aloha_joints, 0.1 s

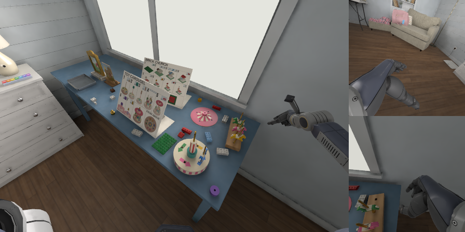R joints 69 73 -88 69 55 -42 70, 629 -480 952, 39 31 -87, 62 -78 0, 26, tips 15 18 124, 15 76 125, 7 43 74, -10 41 66, -21 39 59. L joints -42 -38 2 67 -28 -84 -134, 48 442 626, 37 66 -65, 87 -49 0, 96, tips 15 12 123, 21 -106 124, 4 -106 125, -13 -107 122, -28 -104 102. Torso joints 606. Base. Head 3 45. Camera 119 13 1470, 70 3 -71, 5 -100 1
[-0.737, -0.655, 0.030, 1.177, -0.490, -1.471, -2.336, 1.00, 0.015, 0.012, 0.123, 0.021, -0.106, 0.124, 0.004, -0.106, 0.125, -0.013, -0.107, 0.122, -0.028, -0.104, 0.102, 1.211, 1.281, -1.538, 1.200, 0.960, -0.740, 1.230, 0.27, 0.015, 0.018, 0.124, 0.015, 0.076, 0.125, 0.007, 0.043, 0.074, -0.010, 0.041, 0.066, -0.021, 0.039, 0.059, 0.606, 0.000, 0.000, 0.000, 0.054, 0.785]

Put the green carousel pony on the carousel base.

[-0.731, -0.657, 0.020, 1.182, -0.493, -1.478, -2.329, 1.00, 0.015, 0.012, 0.123, 0.021, -0.106, 0.124, 0.004, -0.106, 0.125, -0.013, -0.107, 0.122, -0.028, -0.104, 0.102, 1.220, 1.279, -1.537, 1.198, 0.968, -0.735, 1.220, 0.27, 0.015, 0.018, 0.124, 0.015, 0.076, 0.125, 0.007, 0.043, 0.074, -0.010, 0.041, 0.066, -0.021, 0.039, 0.059, 0.606, -0.021, -0.031, 0.068, 0.054, 0.785]
